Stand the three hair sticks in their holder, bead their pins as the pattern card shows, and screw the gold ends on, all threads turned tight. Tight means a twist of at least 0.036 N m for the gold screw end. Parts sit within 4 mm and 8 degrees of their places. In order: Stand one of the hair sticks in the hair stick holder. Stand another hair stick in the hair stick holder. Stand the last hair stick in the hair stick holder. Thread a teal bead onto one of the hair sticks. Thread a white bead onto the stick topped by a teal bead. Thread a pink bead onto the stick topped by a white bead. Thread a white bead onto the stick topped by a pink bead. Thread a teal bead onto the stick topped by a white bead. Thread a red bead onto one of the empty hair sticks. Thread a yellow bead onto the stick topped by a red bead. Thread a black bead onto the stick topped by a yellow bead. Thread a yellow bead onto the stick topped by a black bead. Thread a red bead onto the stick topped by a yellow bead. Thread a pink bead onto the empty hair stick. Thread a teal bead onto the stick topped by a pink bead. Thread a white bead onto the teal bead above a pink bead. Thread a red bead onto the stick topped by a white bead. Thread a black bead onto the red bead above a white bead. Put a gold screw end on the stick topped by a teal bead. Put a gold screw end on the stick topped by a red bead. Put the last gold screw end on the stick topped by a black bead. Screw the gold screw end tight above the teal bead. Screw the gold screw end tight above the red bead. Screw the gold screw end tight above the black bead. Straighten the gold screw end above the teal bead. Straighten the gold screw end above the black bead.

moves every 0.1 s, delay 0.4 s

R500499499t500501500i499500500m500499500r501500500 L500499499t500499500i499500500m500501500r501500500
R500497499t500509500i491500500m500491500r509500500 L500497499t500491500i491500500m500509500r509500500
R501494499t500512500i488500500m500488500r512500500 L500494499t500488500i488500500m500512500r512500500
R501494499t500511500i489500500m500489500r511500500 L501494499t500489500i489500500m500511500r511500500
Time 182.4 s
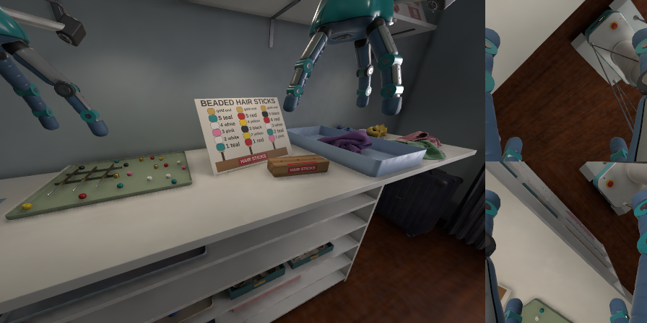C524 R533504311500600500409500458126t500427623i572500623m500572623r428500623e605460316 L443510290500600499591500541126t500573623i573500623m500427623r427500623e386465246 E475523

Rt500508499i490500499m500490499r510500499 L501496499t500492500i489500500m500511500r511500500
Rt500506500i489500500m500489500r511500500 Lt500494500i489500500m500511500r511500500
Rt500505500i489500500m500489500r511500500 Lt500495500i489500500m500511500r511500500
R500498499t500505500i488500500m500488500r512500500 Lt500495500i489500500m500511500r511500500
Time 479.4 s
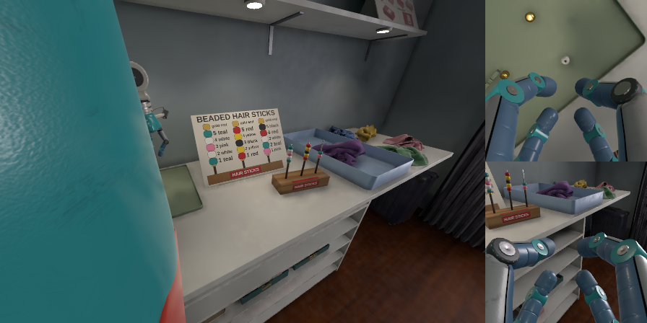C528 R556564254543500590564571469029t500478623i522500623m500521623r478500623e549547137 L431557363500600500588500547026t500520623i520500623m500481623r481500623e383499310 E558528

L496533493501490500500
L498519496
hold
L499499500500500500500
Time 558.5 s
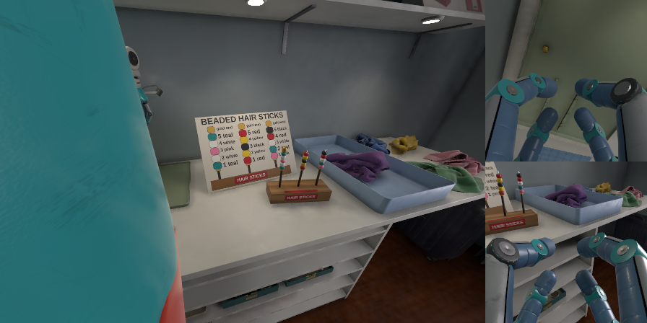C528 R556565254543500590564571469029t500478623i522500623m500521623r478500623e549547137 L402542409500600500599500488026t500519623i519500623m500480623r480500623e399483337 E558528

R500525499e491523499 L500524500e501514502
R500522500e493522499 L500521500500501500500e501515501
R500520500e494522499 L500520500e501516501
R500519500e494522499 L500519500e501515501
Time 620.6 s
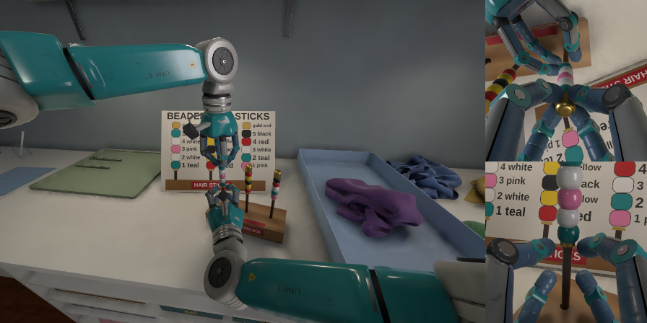C530 R487575335483500598570571512029t500478623i522500623m500521623r478500623e554538257 L489551338500600500405500469011t500512622i513500622m500488622r489500623e433500291 E500530

Rt500505500i495500500m500495500r505500500
R499498498
Rt500505500i495500500m500495500e499498503
Rt500505500i495500500m500494500r505500500
Rt500505500i495500500m500494500r505500500
Rt500505500i495500500m500494500r505500500
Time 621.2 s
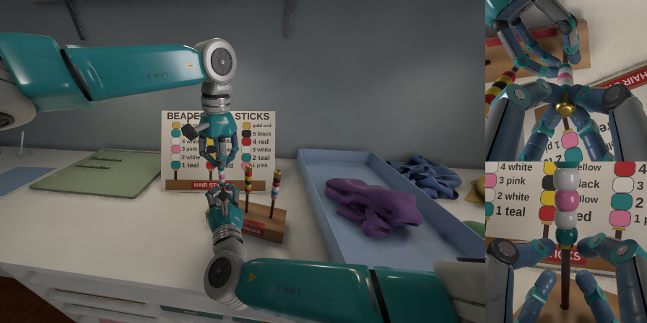C530 R487575335483500598570571512028t500479623i521500623m500521623r479500623e554538257 L489552337500600500405500469011t500512622i513500622m500488622r489500623e432501291 E500530

R501499499t500505500i495500500r505500500
Rt500501500i499500500m500499499r505500500
Rt500506497i491500496m500490495r508500496
Rt500515490i478500486m500477485r520500486
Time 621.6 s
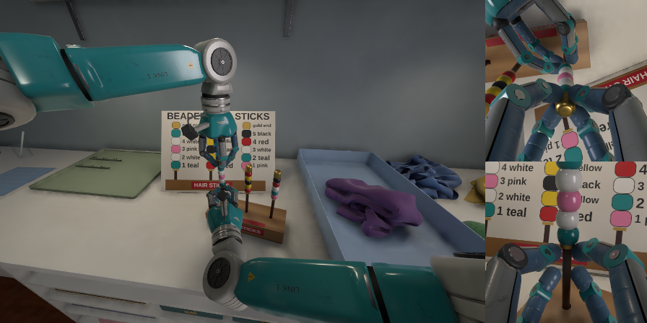C530 R487575335482500598570571512015t500486623i515500623m500514624r485500623e554537258 L489552337500600500405500469011t500512622i513500622m500488622r489500623e432501291 E500530

Rt500517489i475500483m500474483r524500483 L500499499500504500500
Rt500513492i480500486m500478486r520500486 L500499499500523500500
Ri479500485m500477485r521500485 L500498499500543500500
Rt500514491i478500484m500476483r522500484 L500498499500554500500
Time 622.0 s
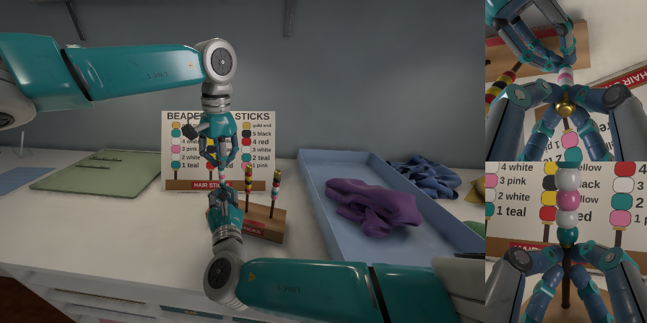C530 R487575335482500598570571512010t500488624i513500624m500512624r488500624e554538258 L489552337500600500405500469011t500512622i513500622m500488622r489500623e432501291 E500530

Ri477500483r523500483 L500498499500555500500
L500498499500555500500
L500498499500556500500
L500498499500556501500
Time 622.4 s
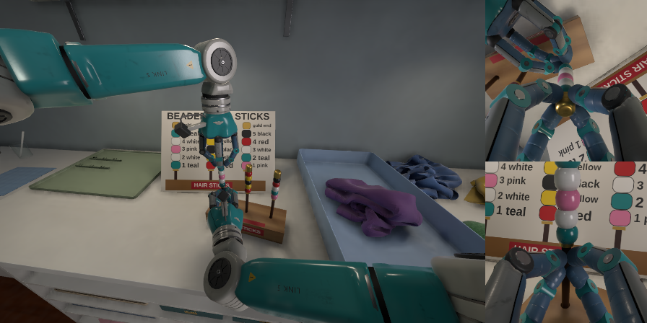C530 R487575335482500598570571512004t500492621i510500622m500509623r490500622e554538258 L489552337500600500400500501011t500512622i513500622m500488622r489500623e432499292 E500530

L500498499500556501500
L500498500500555500500e500497501
L500498499500556500500
Rt500515490i475500482m500474481r524500482 L500499499500556500500
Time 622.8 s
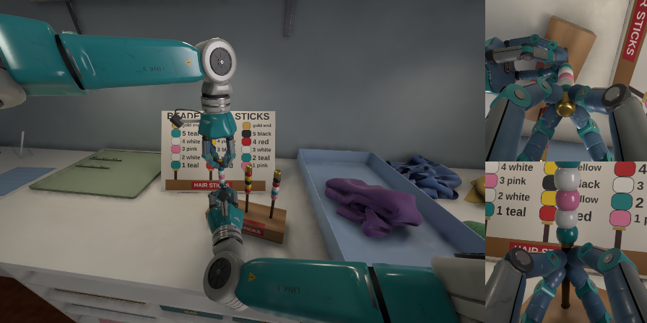C530 R487575335482500598570571513004t500492621i510500622m500509623r490500622e554538258 L489552337500600500433500574011t500512622i513500622m500488622r489500623e431496293 E500530

Rt500516488i474500480m500473479r526500480 L500498499500555500500
L500498499500556501500m501508496
L500498499500556501500
L500498500500556500500
